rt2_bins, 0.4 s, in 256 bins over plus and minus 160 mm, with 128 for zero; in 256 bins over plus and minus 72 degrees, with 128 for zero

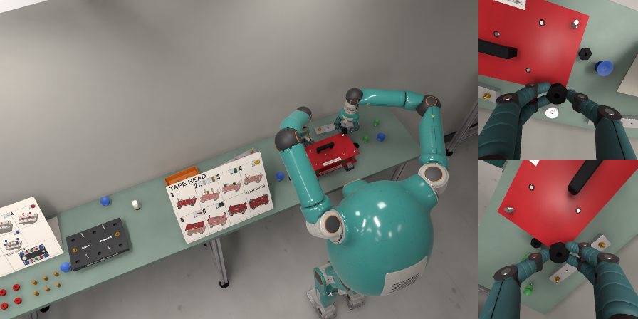R 494 -154 996, 0 0 -100, 75 66 0, 22, tips 0 -20 145, 12 19 146, -12 18 146. L 492 93 996, 1 1 -100, -22 98 1, 22, tips 0 19 145, 12 -20 146, -12 -20 146. Base. Camera -490 720 2639, 52 -18 -83, -38 -93 -4

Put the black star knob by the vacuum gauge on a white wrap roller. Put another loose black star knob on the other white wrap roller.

0 128 128 126 128 128 129 240 128 128 128 128 128 128 128 128 128 128 128 126 128 128 130 240 128 128 128 128 128 128 128 128 128 128 128 128
